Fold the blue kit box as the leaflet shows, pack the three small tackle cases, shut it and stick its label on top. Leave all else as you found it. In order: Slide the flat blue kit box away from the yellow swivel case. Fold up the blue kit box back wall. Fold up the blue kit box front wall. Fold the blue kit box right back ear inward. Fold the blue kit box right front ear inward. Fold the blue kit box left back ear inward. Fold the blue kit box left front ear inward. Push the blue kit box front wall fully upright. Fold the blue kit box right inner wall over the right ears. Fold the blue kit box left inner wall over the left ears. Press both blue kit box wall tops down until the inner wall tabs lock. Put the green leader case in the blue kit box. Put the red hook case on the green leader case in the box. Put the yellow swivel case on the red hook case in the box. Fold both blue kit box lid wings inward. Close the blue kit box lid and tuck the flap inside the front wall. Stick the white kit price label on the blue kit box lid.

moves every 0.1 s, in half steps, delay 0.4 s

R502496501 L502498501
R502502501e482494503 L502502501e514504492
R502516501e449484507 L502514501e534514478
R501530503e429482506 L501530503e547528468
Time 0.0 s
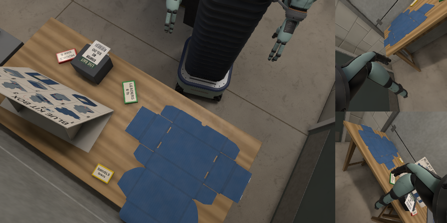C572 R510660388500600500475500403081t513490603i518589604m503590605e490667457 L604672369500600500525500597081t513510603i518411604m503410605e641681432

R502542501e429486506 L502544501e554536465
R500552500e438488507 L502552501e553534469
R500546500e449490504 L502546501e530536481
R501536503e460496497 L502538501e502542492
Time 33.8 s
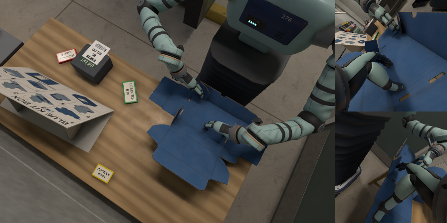C572 R527710343496600502581505442081t512469589i517611590m504611591e486682420 L555712297499600500588501452058t513496604i517426605m504425605e640692302

R420474497
R418474516i500499500e478464533 Lt500503500
R435468519i500499501e483468529
R466456498
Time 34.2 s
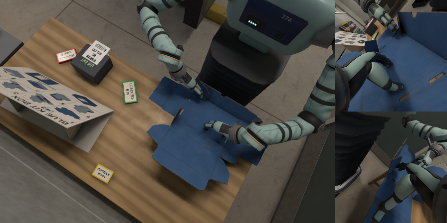C572 R526709343496600503581505441081t512469589i517611589m504611591e486681420 L555712297499600500588501452058t513496604i517426605m503425605e640692302

R487446476 Lt500503501
R493442468
R497452475
R498476487 Lt500503500
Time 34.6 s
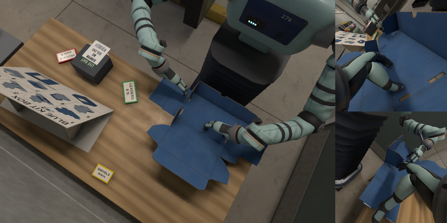C572 R509704345496600503581505442081t512469589i518610589m504611591e481674425 L555712297499600499588501452058t513496604i517426605m503425605e640692302

R499494497
hold
hold
R537486461498502496500t500504504i500495504m500495504 L508476498t500503499
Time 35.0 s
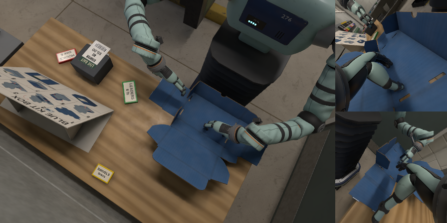C572 R507692339495600503581506442081t512469589i518610590m504611591e475666418 L555712297500600499588500452058t513496605i517426605m503425605e640692302

R573474425495502492500t500510508i500490508m500489508e511518411 L516436493
R586468414494502494500t500511509i500489509m500488509e520518396 L529420482t500499500m500502500
R589472418494504494500i500489508m500488508e527514400 L546428474499500497500t500498500m501507499
R582488428494502494500t500505503i500488507m500488507e534518411 L569448462497502493500m501508499
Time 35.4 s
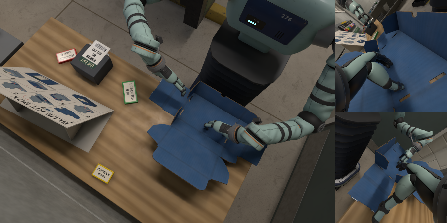C572 R508692339496600503581505441081t512469589i518610590m504611591e476666414 L555711297500600499588500452060t513497605i517426605m503423606e640691301

R572512438496502495500t500503501i500487506m500488505e542528430 L585470451495504492500
R560540447497502498500t500505502i500487504m500488503 L592478443496504491500
R549562461t500506503i500490502m500489501 L594480440497504489500e567462486
R536576487499502502500t500508504i500492501m500489501 L594482440494504490500e563464491
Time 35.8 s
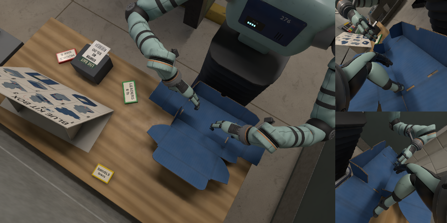C572 R525686319501600500580499440081t512480599i518597600m504597601e481670392 L563696292502600498588498452060t513497605i517426605m503422606e647682291

R522580506502502504500t500507503i500494500m500495500 L588484446494504490500e560462494
R512568512502502504500t500511502i500494500m500495500 L556488468e534474497
R507554509t500510501m500496500
R501540505
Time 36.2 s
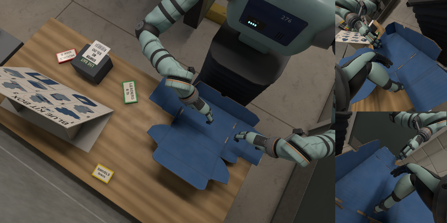C572 R538697309502600499579498439081t512486601i518582605m504582605e490679385 L583692278508600495586491450058t513496604i517426605m504425605e663674288

R498528503t500506500
R498518503t500503500i500498500
R498518503t501509501i500495501m500497501
Rt501514501i500492500m500495500
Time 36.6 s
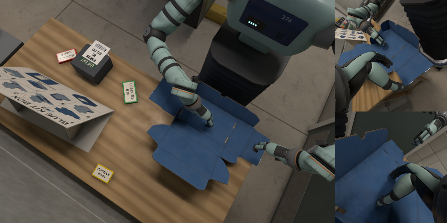C572 R540711310500600500579500438065t512498604i518575605m504576605e495685389 L593690272511599493585487449058t513496604i517426605m504425605e668670288

Rt501515501i500491500 L498498499
Rt501514501i500492500
Rm500497501
Rt501511501i500494501 L497498501
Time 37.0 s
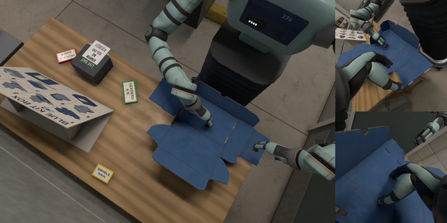C572 R540712310501600499579499438063t512499604i517575605m504575605e495685389 L593690273511599493585487449058t513496604i517426605m504425605e667670288

Rt500509500i500495500m500500501 L495498501
Rt500506500i500496500
Rt500505500i500497500 L497496501
Rt500504500i500498500m500501500
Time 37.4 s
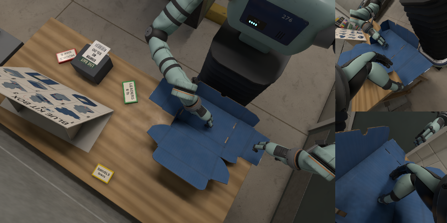C572 R541712310500600500579500438059t513501605i517574605m504572604e495685389 L593690272511599493585487449058t513496604i517426605m504425605e667670288

Rt500503500
Ri500499500 Lt500501500i500498500
Rm500501501 Lt500509500i500488498m500494499
Lt498522495i500476492m500482495
Lt499528489i500473489m500472490
Lt499524487i500477488m500474489
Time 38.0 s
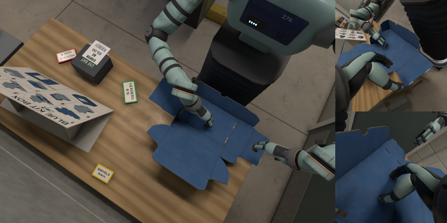C572 R540712310500600500579500438057t513504604i517574605m504573604e495685388 L593690273511599493585487449058t513496604i517426605m504425605e667670288

Lt500515489i500486491
Lt501507494m500490494
Lt501503496
hold
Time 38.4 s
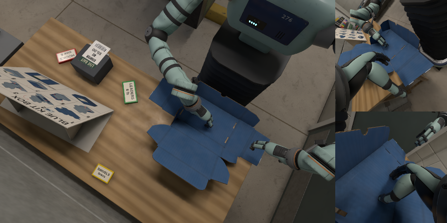C572 R540712310500600500579500438057t513504604i517574605m504573604e495685389 L593690273511599493585487449081t512520599i517400597m504404599e667670288

Rt500502501 L509498489495500492500
Rm500501501 L528500465490502482500
Rt500501501i500499501 L516514438487500478500
Rt500501500 L480538413490500485500e439506482
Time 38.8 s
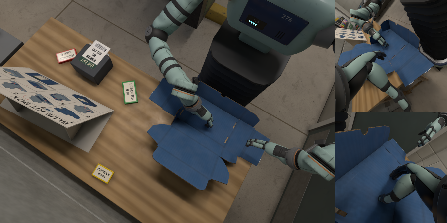C572 R540712310500600500579500438057t513504604i517574605m504573604e495685389 L593690273511599493585487449081t512531590i517390590m504390592e667670288

Rm500502501 L452552409493500491500e412522487
L444554422e411522493
L444546453501500505500
Rt499500500 L445538491509500517500
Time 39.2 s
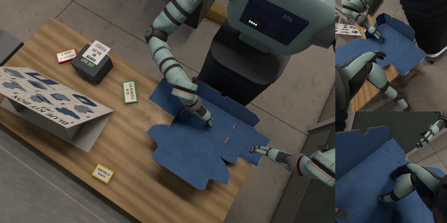C572 R541712310500600500579500438057t513504605i517574605m504572605e495685388 L596693262523596486582473450081t513531589i517390590m504390591e662667284

L461528523510500522500
L489518542510500522500
L511508551508500519500
L524500554508500514500
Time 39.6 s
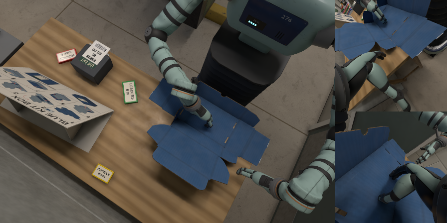C572 R540712310501600500579499438057t513504604i517574605m504573605e495685389 L584704248522597488583475449081t512531589i517390590m504390591e646672284

L519490558507500509500i502500500
L505478559e527514516
L486478559502502501500i502499500
L469488556i502499499
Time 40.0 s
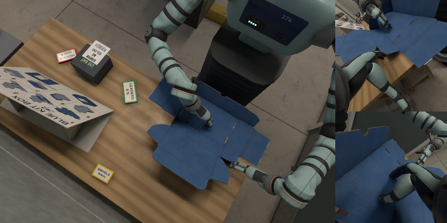C572 R540712310501600500579499438057t513504604i517574605m504573605e495685389 L583707258507600495585491448081t512531589i516390590m504390591e654679290

L460500548
L453508535i500500499
L453516521
L456522507i499500500m500498498
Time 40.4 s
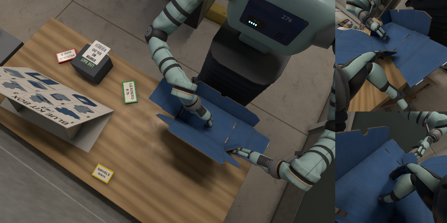C572 R540712310501600499579499438057t513504604i517574605m504573605e495685389 L582704271504600497585495448081t512531589i517391590m503390591e657682293

L469518500m500497498
L486506501
hold
hold
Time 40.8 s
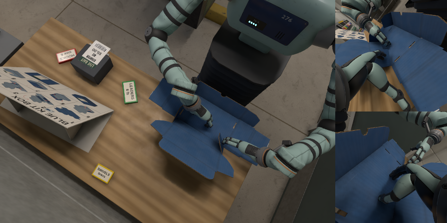C572 R540712310501600499579499438057t513504604i517574605m504573605e495685389 L573707277504600497585495448081t512531589i518390589m504391592e650685294

Lm499499500
hold
L517488499m499500500e511500502
L548466498
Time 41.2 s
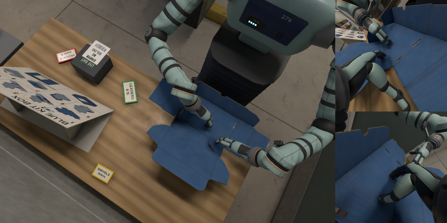C572 R540712310501600499579499438057t513504604i517574606m504573605e495685389 L570709277504600497585495448081t512531589i518390589m504389590e648685294

L564464498
L560484501m500501501
L555500502
L551504505
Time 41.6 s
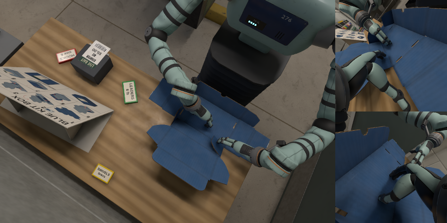C572 R540712310501600500579499438057t513504604i517574606m504573605e495685389 L575705277504600497585495448081t512531589i518390589m503388590e653684294

L557494494497500493500e545488506
L573478476490500482500e548462489
L582482491493500484500e562464502
L583502533502500501500e580496545
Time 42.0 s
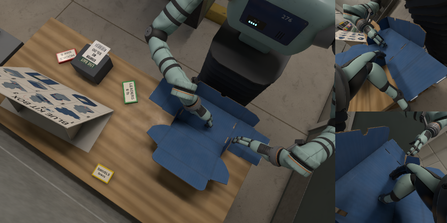C572 R540712310501600499579499438057t513504604i517574606m504573605e495685389 L588704277504600497585495448081t512531589i518390589m503389591e665682296

L582522570509500512500e588524587
L579530589513500517500e584532613
L561532592511500516500e566530616
L535532586509500512500e540528601
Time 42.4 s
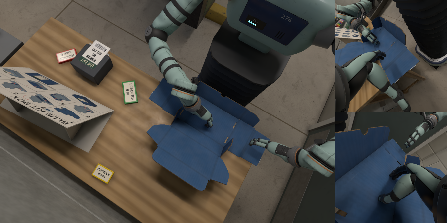C572 R540712310501600500579499438057t513504604i517574606m504573605e495685389 L605702278510599493585488448081t512531589i518390589m503389591e679678300

L503526569e514524567
L471514548501500498500e489520522
L456502516497500493500e473514479
L456496481496500491500e465504449
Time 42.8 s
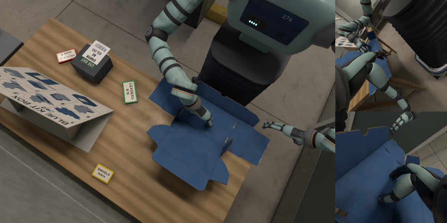C572 R540712310501600499578499438057t513504604i517574605m503573605e495685389 L618708295499600500585501448081t512531589i518390589m503389591e692683318

L458492461498500492500e461498437
L458488454497500493500e458494438
L452484460
L443482475
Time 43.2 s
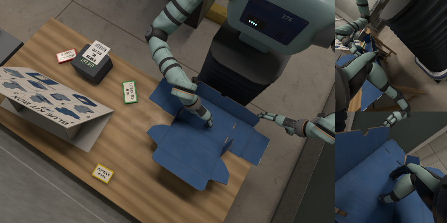C572 R540712310501600499578499438057t513504604i517574605m503573605e495685389 L612711301501600499585498448081t512531589i518390589m504389591e689688321

L437484493m499499499
L438490510
L447496527e456516492
L459502538e466522506
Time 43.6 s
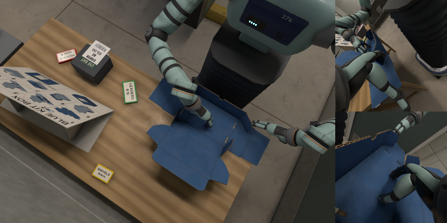C572 R540712310501600499578499438057t513504604i517574605m503573605e495685389 L601708293504600497585495448081t512531589i518390589m504390592e679687309

L472506544e480520514
L483512544e490518520
L492510533i501498499e498514520
hold
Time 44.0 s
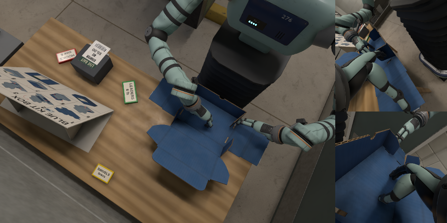C572 R540712310501600499579499438057t513504604i517574606m504573605e495685389 L591707297504600497585495448081t512531589i518391590m503389591e671688305

hold
hold
hold
L511484462
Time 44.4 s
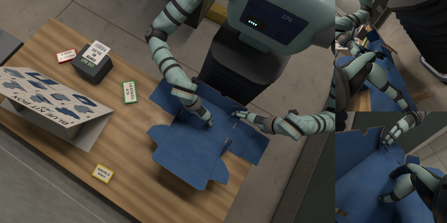C572 R540712310501600499579499438057t513504604i517574606m504573605e495685389 L588709304504600497585495448081t512531589i517390590m503389591e668692309

L523470426
L539472423e524466472
L547478437e530472485
L523466458e513470475
L491450476i500501500e491466460
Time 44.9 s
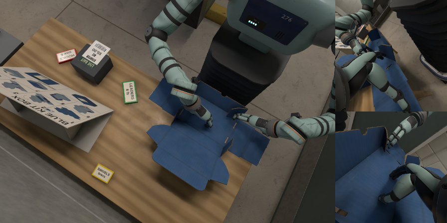C572 R540712310501600499579499438057t513504604i517574606m504573605e495685389 L589707299504600497585495448081t513531589i518389589m503389591e669690307

L476442481e480464455
L477446484e478466459
L486466489
hold
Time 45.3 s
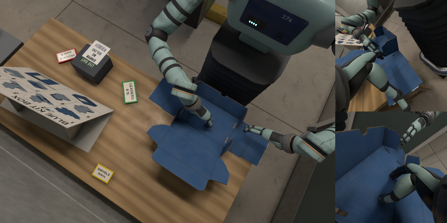C572 R540712310501600499578499438057t513504604i517574605m504573605e495685389 L595699286504600497585495448081t512531589i518390589m503389591e673681299

hold
hold
hold
L494494494516488489500
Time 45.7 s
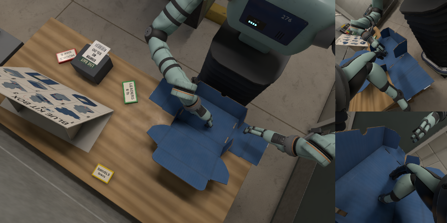C572 R540712310501600499579499438057t513504604i517574606m504573605e495685389 L592692284504600497585495448081t512531589i518390589m503389591e670676293

L489490487531474479500
L488488481535470477500
L487488483538472476500
L486486485538472476500e478470475
L486484485535470477500e477474479
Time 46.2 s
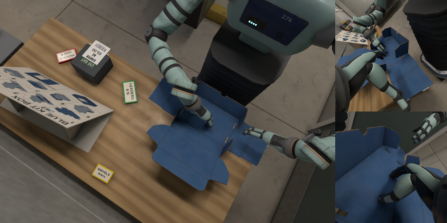C572 R540712310501600499579499438057t513504604i517574606m504573605e495685389 L591691283510599506588494453081t512531589i518390589m503389591e669675291

L486484485535470477500e479474480
L484484484535470477500
L482482480535470477500
L478484478535472477500
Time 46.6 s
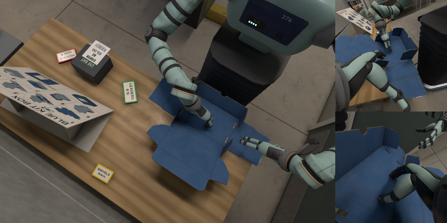C572 R540712310501600499579499438057t513504604i517574606m504573605e495685389 L589688280523590537595487471081t512531589i518390589m503389591e665666284

L475490480535472477500
L471500478533474480500
L464522474522486487500
L462542477511496493500
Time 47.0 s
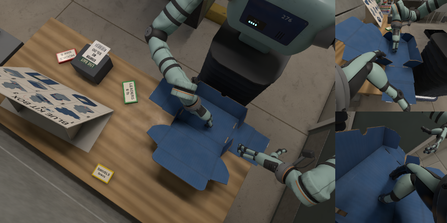C572 R540712310501600499579499438057t513504604i517574606m504573605e495685389 L586684277526571565596475488081t512531589i518390589m503389591e659660280

L478544494
L495536513498498496500
L488514532490482485500
L477494542486470477500
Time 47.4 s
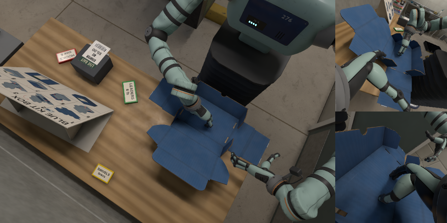C572 R540712310501600499579499438057t513504604i517574606m504573605e495685389 L578688272524551583593463495081t512531589i518390589m503389591e646659277

L484496535489476484500
L494504518495490492500
L499506506
L501504503500500500500i498501501
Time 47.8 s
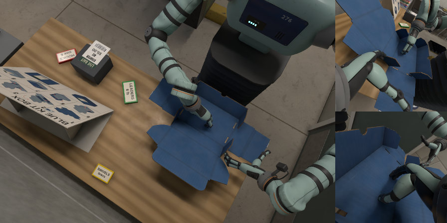C572 R540712310501600499579499438057t513504604i517574606m504573605e495685389 L575692276521552583590456505081t512531589i518390589m503389591e648661278

Li497501502
hold
Li496502503
L502500504i496503503
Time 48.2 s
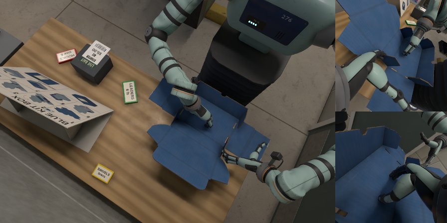C572 R540712310501600499579499438057t513504604i517574606m504573605e495685389 L574693280517555582586452514081t512531589i520389588m503389591e652661279

L507498516498500496500i496504503
L511498525493498496500i496505503e522506506
L512502530484496500500i495506503
L513506533476494502500
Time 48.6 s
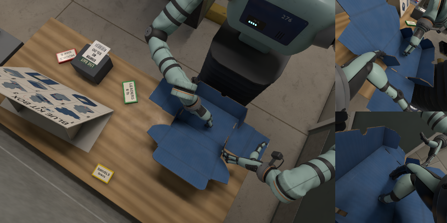C572 R540712310501600499579499438057t513504604i517574606m504573605e495685389 L574692280516555582587453515081t512531589i519387589m503389591e653661279

L510510534471490501500i494505503
L506512536472488500500
L505512535474486496500
L502514536477482496500i494505503
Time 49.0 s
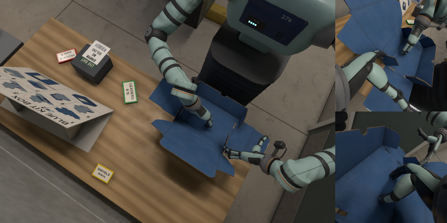C572 R540712310501600499579499438057t513504604i517574606m504573605e495685389 L576692286511566575587457524081t512531589i520389589m503389591e660662281

L498516534479480497500i493505503
L497518533480478495500
L495520532482474494500i493505503
L493520528489476496500m501500500
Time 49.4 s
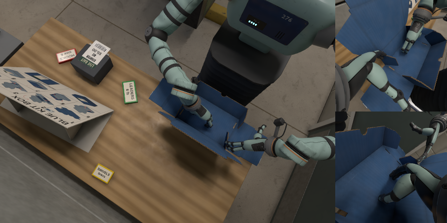C572 R540712310501600499578499438057t513504604i517574606m503573605e495685389 L576694292503579561584465541081t512531589i519389589m503389591e667663283

L495514516496486495500i493505503
Li492505503
hold
hold
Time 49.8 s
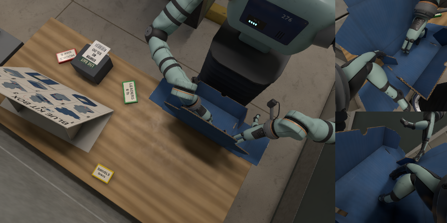C572 R540712310501600499578499438057t513504604i517574605m503573605e495685389 L575697299491588546574476562081t513531589i519390589m503389591e669665285

R499486506
R501452510 Lm502499500
R507426511i501501500
R515422518503500499500e479466485
